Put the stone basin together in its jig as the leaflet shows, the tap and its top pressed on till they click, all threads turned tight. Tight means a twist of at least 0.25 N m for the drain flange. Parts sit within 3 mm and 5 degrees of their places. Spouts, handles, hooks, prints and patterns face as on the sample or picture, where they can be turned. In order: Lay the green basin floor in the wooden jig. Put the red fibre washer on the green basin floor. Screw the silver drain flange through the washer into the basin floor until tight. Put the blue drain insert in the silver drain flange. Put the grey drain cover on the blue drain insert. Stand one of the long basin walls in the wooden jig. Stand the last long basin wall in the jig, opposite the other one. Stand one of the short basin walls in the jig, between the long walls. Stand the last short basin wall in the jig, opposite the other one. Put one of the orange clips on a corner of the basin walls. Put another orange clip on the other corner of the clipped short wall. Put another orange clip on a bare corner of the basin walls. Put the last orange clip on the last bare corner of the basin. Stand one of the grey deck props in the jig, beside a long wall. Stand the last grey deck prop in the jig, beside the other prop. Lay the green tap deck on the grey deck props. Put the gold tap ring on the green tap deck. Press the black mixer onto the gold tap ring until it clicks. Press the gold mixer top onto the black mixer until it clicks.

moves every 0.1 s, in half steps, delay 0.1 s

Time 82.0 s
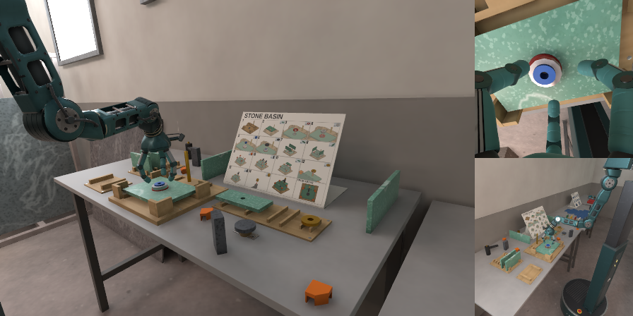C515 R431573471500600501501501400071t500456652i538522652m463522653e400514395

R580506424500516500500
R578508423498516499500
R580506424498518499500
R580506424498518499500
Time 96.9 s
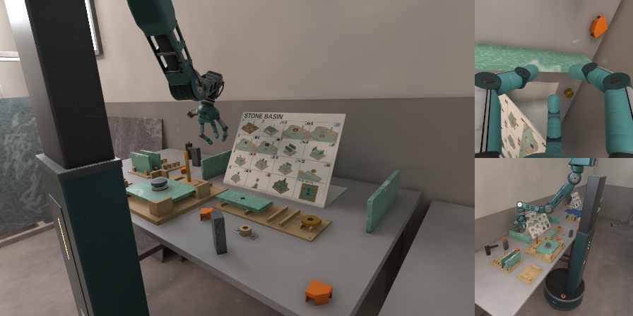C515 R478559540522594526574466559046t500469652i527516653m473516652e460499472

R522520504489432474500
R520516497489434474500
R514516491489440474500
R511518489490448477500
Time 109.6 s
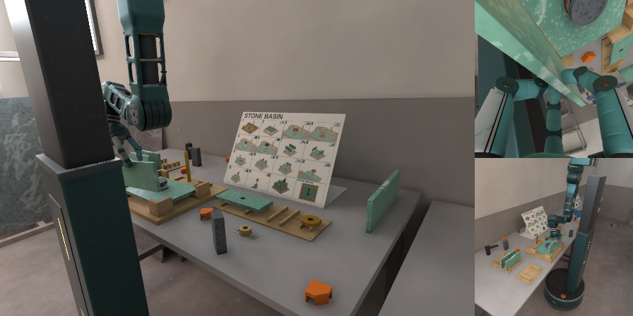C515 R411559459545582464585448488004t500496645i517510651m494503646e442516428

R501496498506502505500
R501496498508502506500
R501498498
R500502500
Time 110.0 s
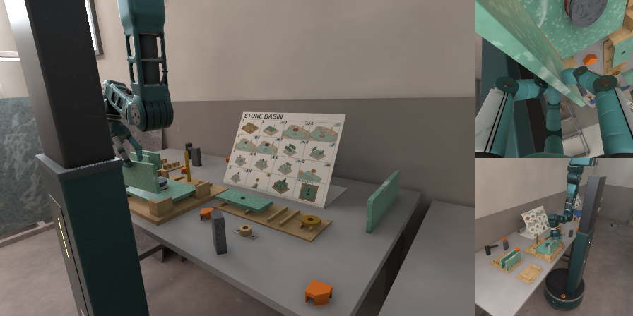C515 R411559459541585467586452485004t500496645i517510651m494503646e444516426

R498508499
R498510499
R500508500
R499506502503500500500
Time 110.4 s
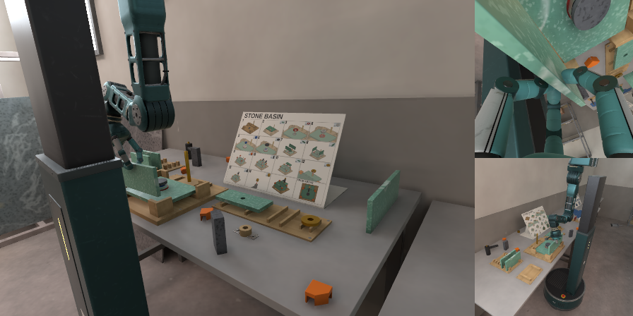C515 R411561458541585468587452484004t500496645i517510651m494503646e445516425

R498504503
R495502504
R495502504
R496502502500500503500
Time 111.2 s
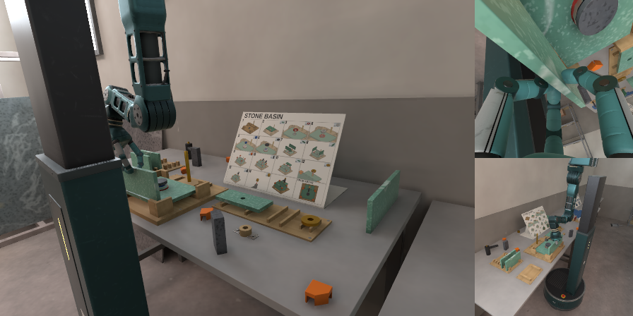C515 R411564458538587468588455484004t500496645i517510651m494503646e446516424

R497506500
R497508500498498503500
R497508500
R497508500
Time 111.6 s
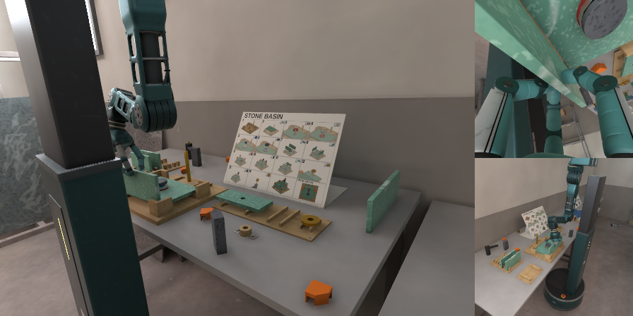C515 R411566458535587466590458486004t500496645i516510651m494503646e447516423

R496510502
R496510502501500498500
R494510501
R494508501
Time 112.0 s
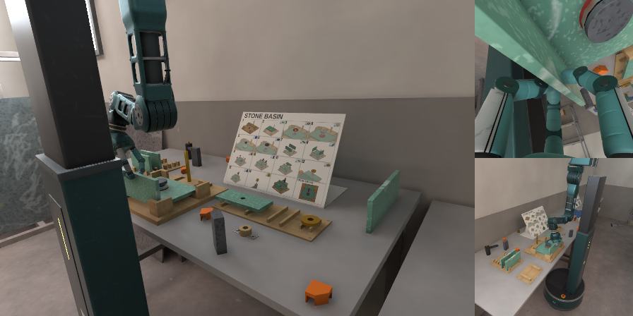C515 R411569458536587466589457486004t500496645i516510651m494503647e447516423

R495506504
R495502504502500501500
hold
hold
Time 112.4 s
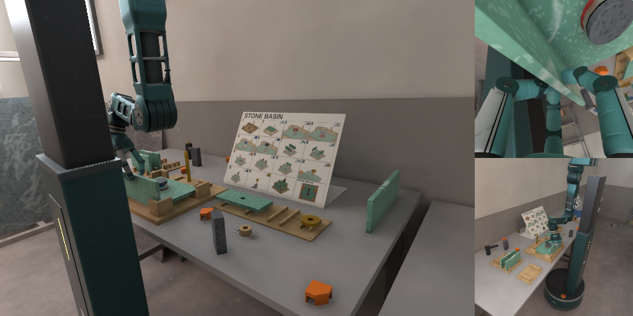C515 R411569457536587467589457485004t500496645i516510651m494503646e447516423

R499500502500500500500
R501504498498500499500t500520484i457475457m531482467
Rt500501499i477487485m511494492
Rt500482506i501501499m488507504
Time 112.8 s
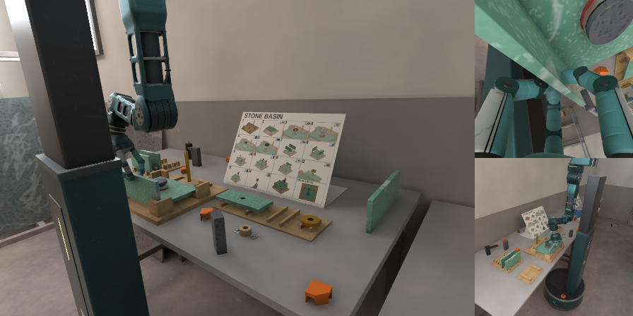C515 R411569457537587467589457485004t500496645i517510651m494503646e447516423

Rt500479508i506504501m483510506
R502502497t500479507i507504501m483510506
Rt500489503i508504502m487507504
Rt500497500i503502500m496503501
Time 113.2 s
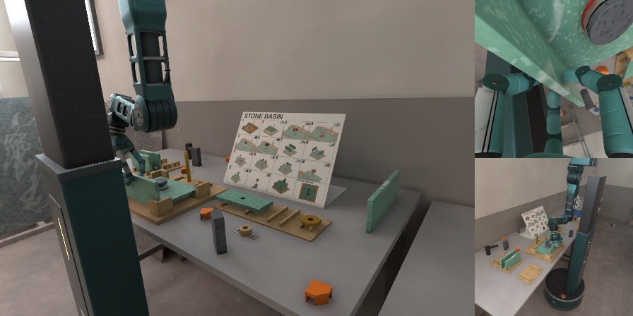C515 R411570457537587467589457485030t500476652i521512652m481511651e447516423

Rt500501500i501500500
Ri499499500
R500498500t500497500i502501500m497501500
R500482500t500496500i503502500m497502500
R503462500503502500500t500496500
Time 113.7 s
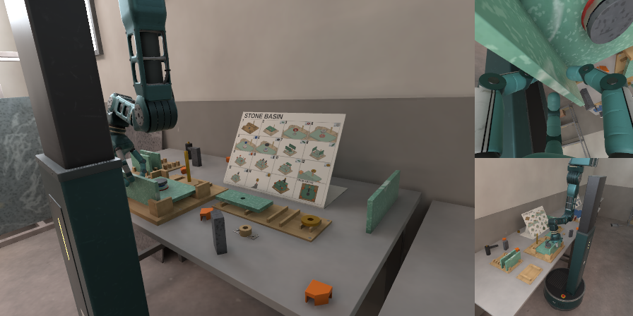C515 R411569457537587467589457486040t500472653i524514652m475514653e447516423

R519444502504508498500
R542436502507514498500
R574436502512526497500
R604442502516536495500
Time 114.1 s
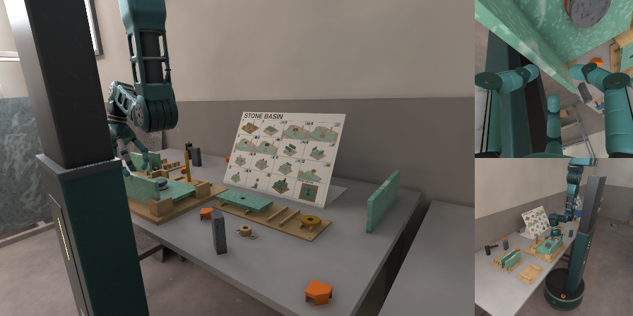C515 R415559457535588467588457480045t500469653i527515652m473515653e448516421

R623448504519544495500
R629454503520546493500
R630462501520546490500
R628470500519546489500
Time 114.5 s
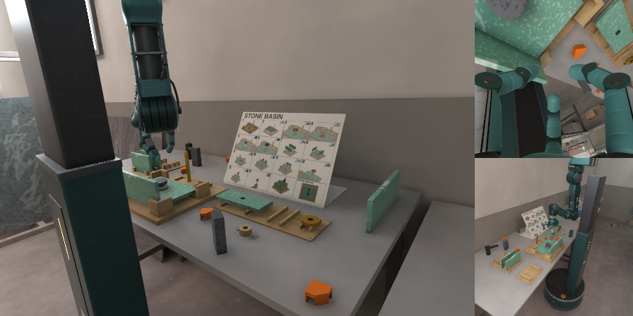C515 R442547458527592471574461445046t500469653i527515652m473515653e449514405

R627478502517546491500
R626484501517544491500
R632488498517546491500
R638492495517548491500
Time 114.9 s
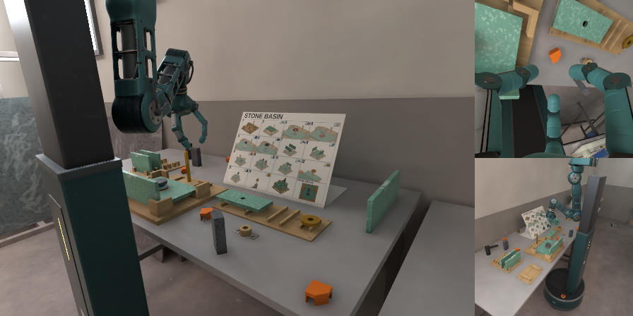C515 R468543458522594474549466420046t500469653i527515652m473515653e439514408

R640494491517550491500
R638496487517550491500
R640496481517552491500
R639496476516554492500
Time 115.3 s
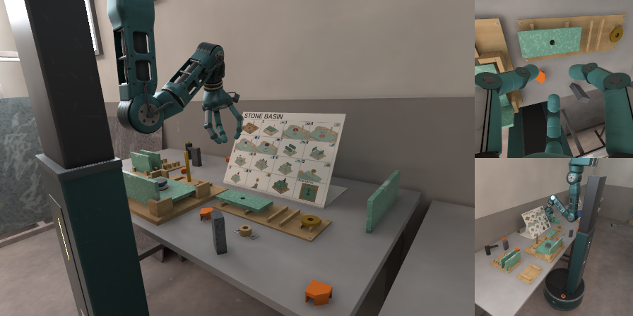C515 R496541456518596479515476404046t500469653i527515652m473515653e443516420

R637496469516554495500
R636498463516552495500
R636498461515552494500
R636498458514554495500
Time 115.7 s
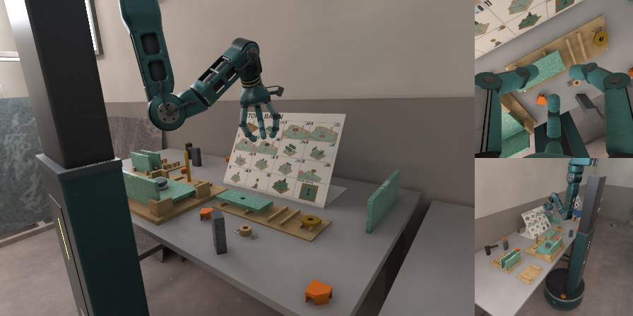C515 R524541449514598484477488403046t500469653i527515652m473515653e460515426

R632498453514554498500
R630498449514554498500
R631500444512554497500
R628500442511554499500
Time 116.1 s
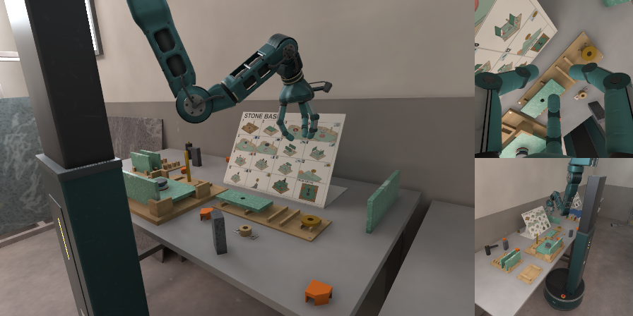C515 R551540440509599490442497418046t500469653i527515652m473515653e478510425

R627500439512554501500
R624500437512552501500
R615502439509548502500
R600502445509544502500
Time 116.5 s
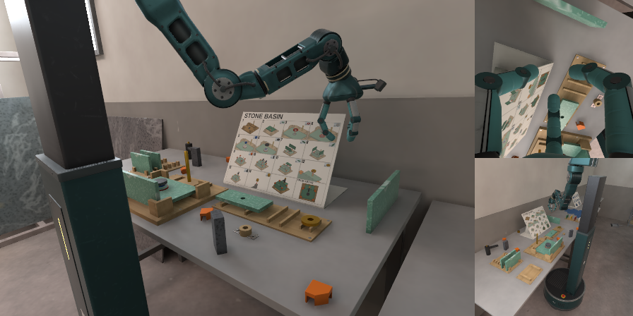C515 R576540427504600495416501446046t500469653i527515652m473515653e498500421

R581500456506536502500
R565500464504528501500
R548500474503522500500
R535500481503516500500
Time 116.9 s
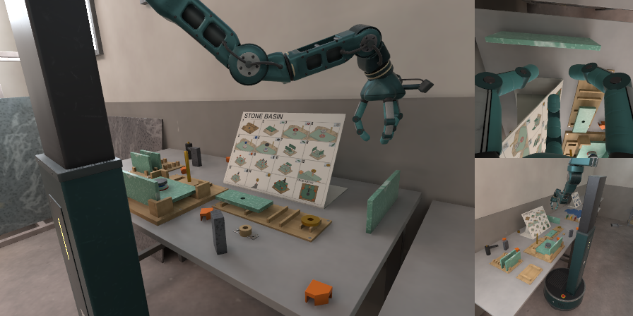C515 R592541418501600499405500467046t500469653i527515652m473515653e510488418

R520500490500508500500
R508500496
hold
hold
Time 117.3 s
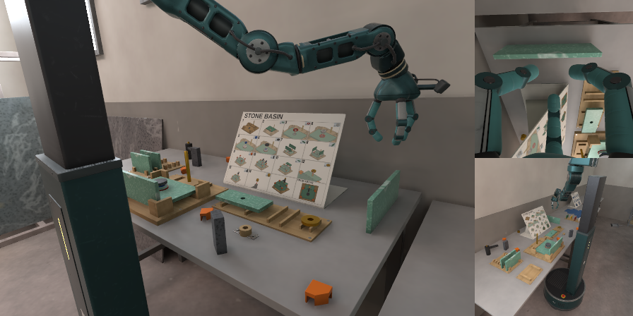C515 R596541416500600500404500473046t500469653i527515652m473515653e513486417

hold
R500510500e500510500
R500526500e500526500
R500542500e500540500
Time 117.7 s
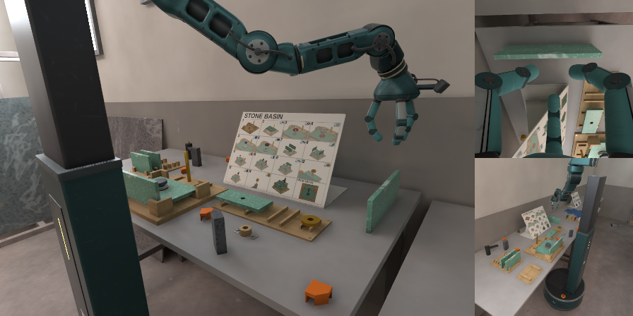C515 R595542416500600500404500472046t500469653i527515652m473515653e512488417

R502552501e500544500
R502554501e500544500
R500548500e500544500
R500542500e500544500
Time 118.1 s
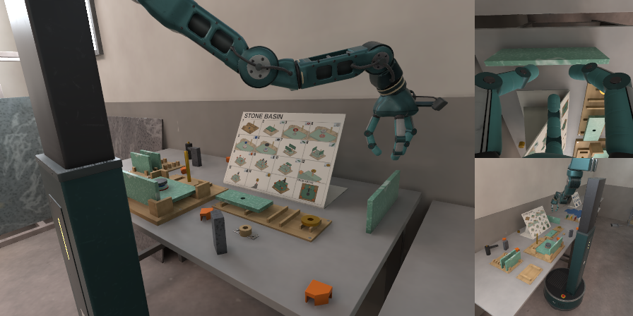C515 R596553416500600500404500472046t500469653i527515652m473515653e513497417

R500540500e500544500
R500542500e500544500
R500544500e500544500
R500540500e498544499
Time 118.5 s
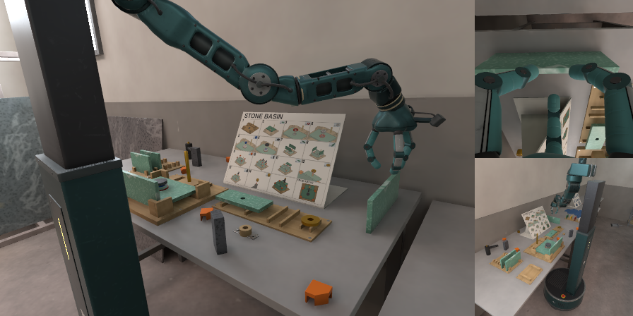C515 R596562416500600500404500472046t500469653i527515652m473515653e513506417

R500528500e500542500
R500512500
hold
hold
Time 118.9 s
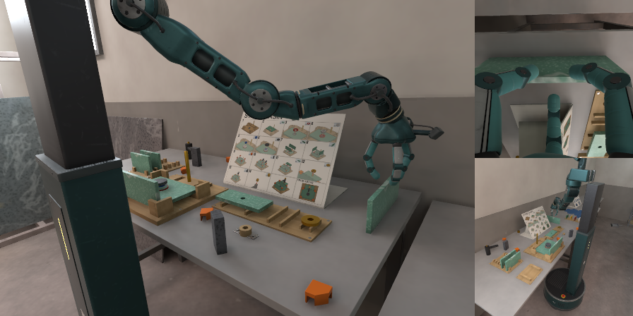C515 R596567416500600500404500472046t500469653i527515652m473515653e513512417

R497502500
hold
R500502500
R505508506
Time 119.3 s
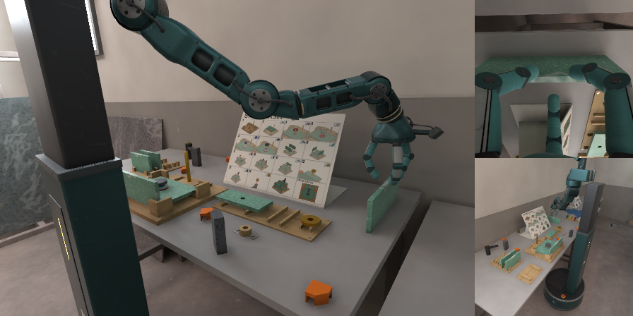C515 R595567416500600500404500472046t500469653i527515652m473515653e513512417

R511516516502498501500
R509528517
R507536513500498500500
R502536507
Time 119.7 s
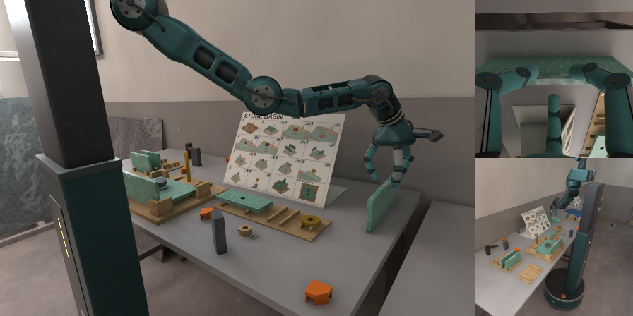C515 R597571419500600500404500471046t500469653i527515652m473515653e515509418

R502528501
R500518500
R500506500
hold
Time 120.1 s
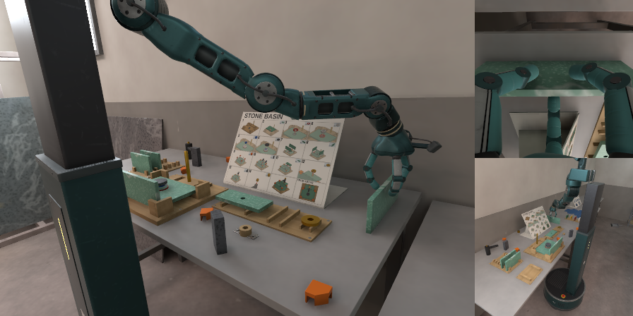C515 R598576420500600500404500471046t500469653i527515652m473515653e516508418

hold
Rt500503500i498499500m502499500
Rt500509500i493496500m507496500
Rt500513500i490494500m511494500
Rt500513500i490494500m511494500
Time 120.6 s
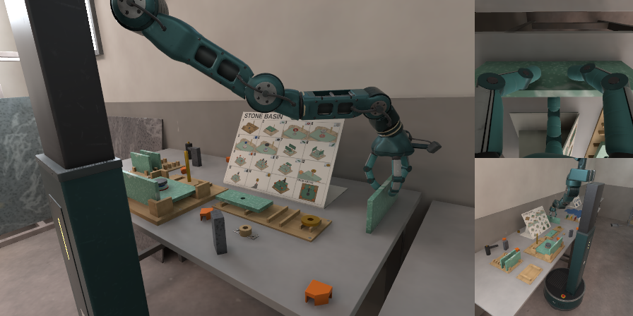C515 R597576420500600500404500471033t500477653i522513653m478512653e515508418

Rt500511500i489494500m511494500
Rt500506500i495497500m503499500
Rt500501499i495497499m499501499
Rt500515492i482490489m521488487
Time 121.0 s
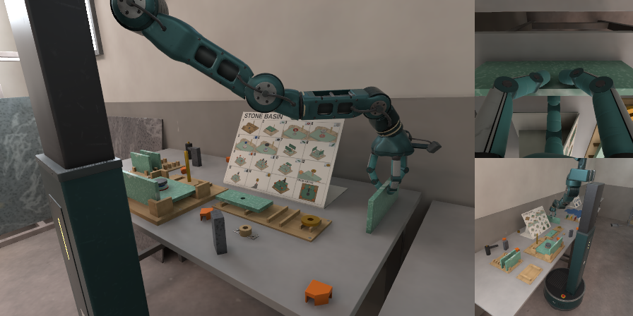C515 R597576420500600500404500471017t500485653i514508653m483510654e515508418

Rt500528481i467481471m538478469
Rt500535474i462478460m545474456
Rt500524482i470483472m543475461
Rt500517489i476487481m538478469
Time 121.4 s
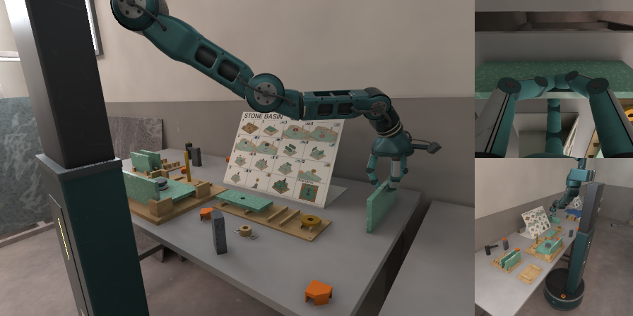C515 R597577420500600500404500471005t500495648i506504648m484509652e515508418

Rt500515490i478488482m535480473
Ri478489483m537479471
Rt500515491i478489483
Rt500517489i477487481m535480475
R500496500
Rt500516489i478487482m534480475
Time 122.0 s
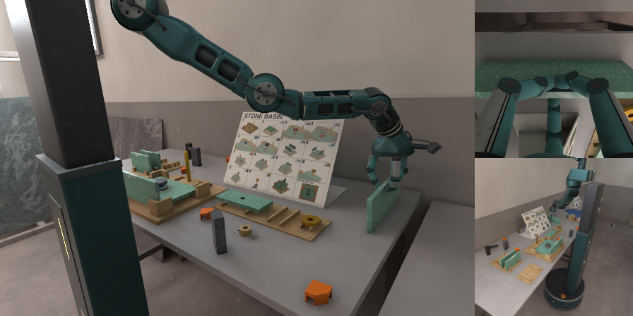C515 R597577420500600500404500471005t500494649i506504649m483510653e515508418

Ri479488483m533481476
Rt500515490i480488484m533481477
hold
R500492500m532481477
R500480500t500514491e503482500
R502464501t500515490i479488483m534481476e503464500
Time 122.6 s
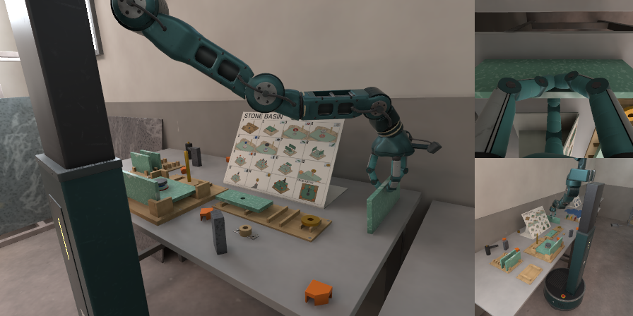C515 R597577420500600500404500471005t500494649i506504649m483510653e515508418

R503452500t500518487i476486479m536479471e503454500
R497452500t500521485i473485476m539477468e500462500
R498466499t500522484i472484474m540477466e501474498
hold
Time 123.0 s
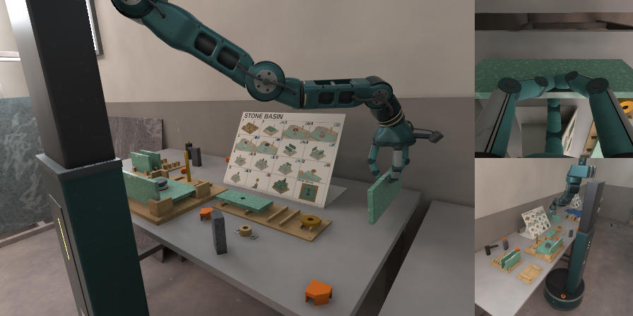C515 R598569420500600500404500471005t500494648i506504649m483510653e516501418

hold
hold
hold
hold
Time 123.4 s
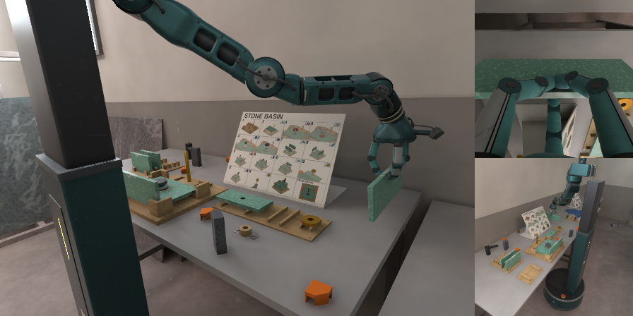C515 R598568419500600500404500471005t500495648i506504649m483510653e516499418

R482484494503502500500
R463474486503504500500
R438464475504508501500
R422454470506510502500t500520485i473484475m540477467
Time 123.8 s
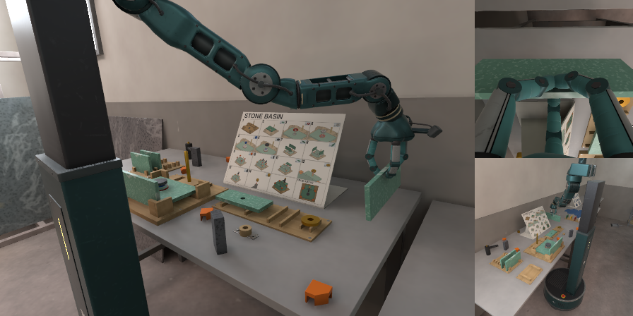C515 R595566418500600501404500472005t500495648i506504649m483510653e511505418

R403446469507508500500
R388442469509508502500
R379444478510504503500
R374446487511500506500
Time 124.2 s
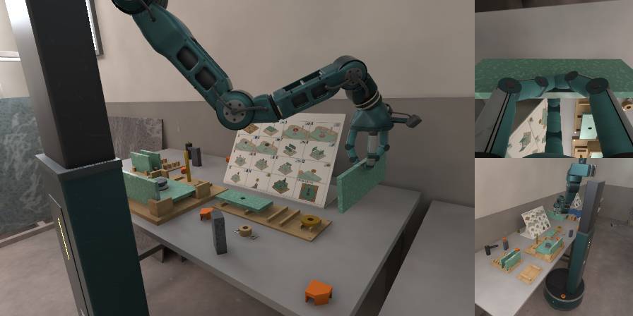C515 R573554411500600507402502479005t500495648i506504649m483510653e492521414

R373454501511494506500
R373460514512488504500
R374470532512478504500
R376478546512470504500
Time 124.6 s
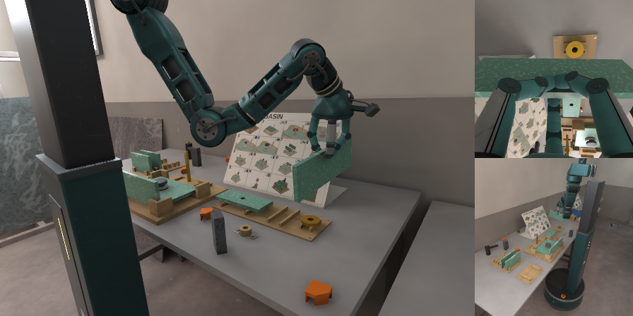C515 R547546412498599514404502474005t500495648i506504649m483510653e477528414

R383486561514464505500
R387492572515458504500
R391496580514452501500
R394498582516448499500
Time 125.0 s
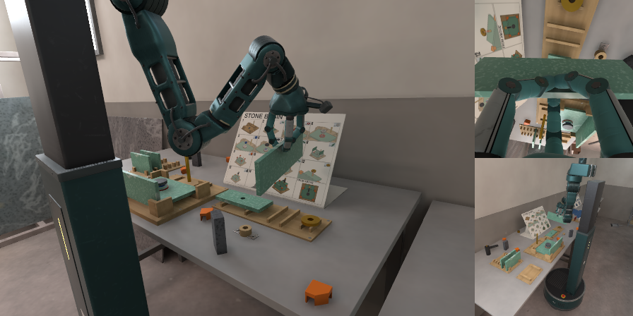C515 R522544426492597521414504449005t500495648i506504649m483510653e462532418

R397500588516442499500
R401502590516438499500
R402504589517434498500
R403504587518430496500
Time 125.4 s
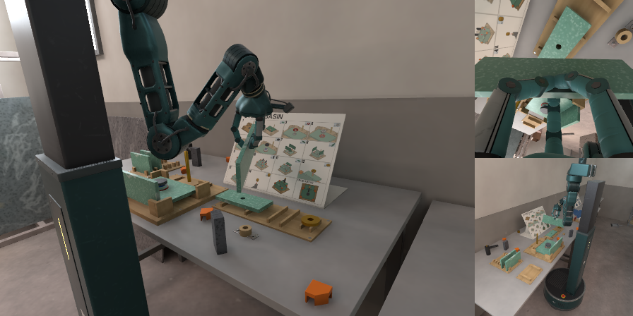C515 R504544441486596525437510423005t500495648i506504649m483510653e452534422

R406504584516428495500
R407502582514426495500
R404504580512428494500
R401506580510432493500
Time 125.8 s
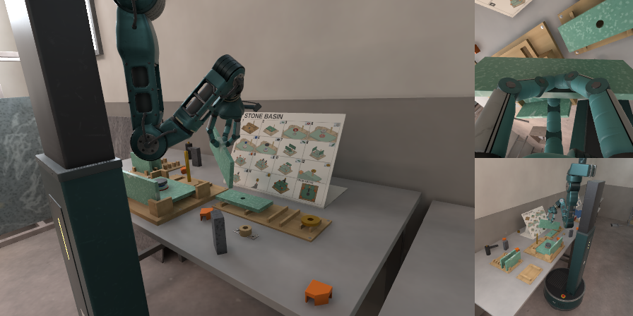C515 R481546461476594523490521403005t500495648i506504648m483510653e440533421

R402508576506444489500
R408510571500460487500
R413512564494474485500
R422514559491488483500
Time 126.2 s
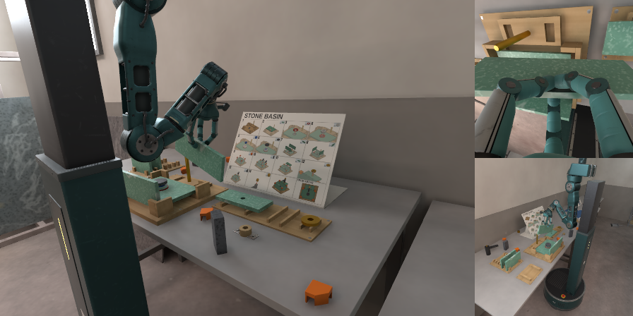C515 R462548476478596515526520406005t500495648i506504648m483510653e439533414

R426514554491496483500
R431516550491500483500
R435516549489504481500
R448520538492506484500
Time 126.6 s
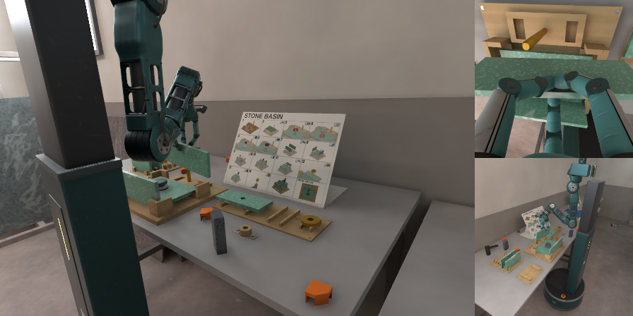C515 R448553486491599506531508405005t500495648i506504648m483510653e446533414

R466526524497504490500
R486522509
R497508500500500500500
hold
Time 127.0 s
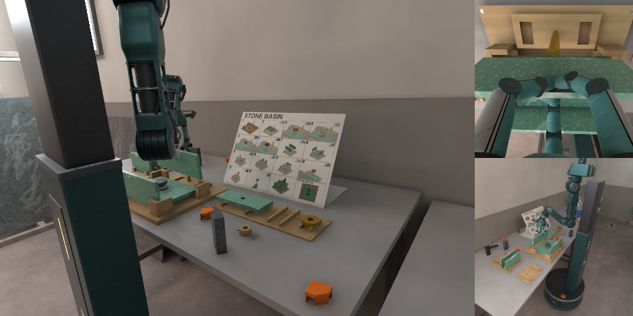C515 R442558491498600503529503404005t500495648i506504648m483510653e447534415

hold
hold
hold
R498496499
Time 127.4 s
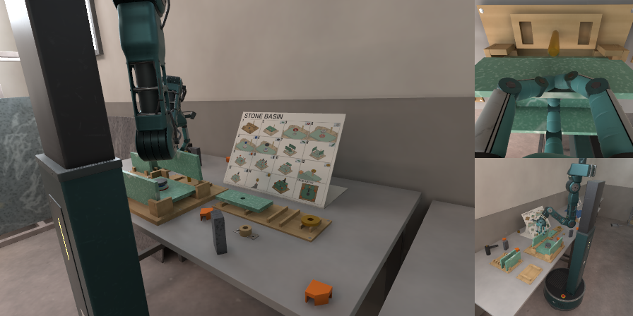C515 R442558491498600503529503404005t500495648i506504648m483510653e447534415

hold
hold
R498498499
R500498500496498502500
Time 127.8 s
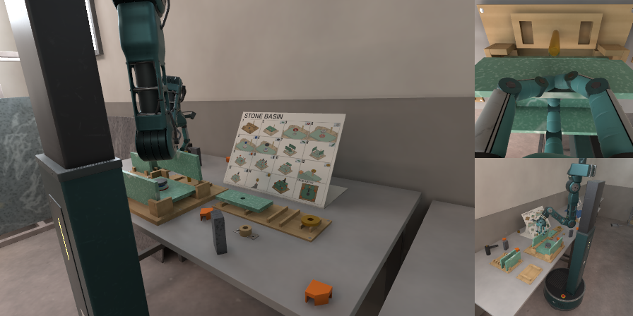C515 R442558491498600503529503404005t500495648i506504648m483510653e447533415

R503498502494498505500
R505496504491496508500
R505496504491496508500
R503500502492498507500
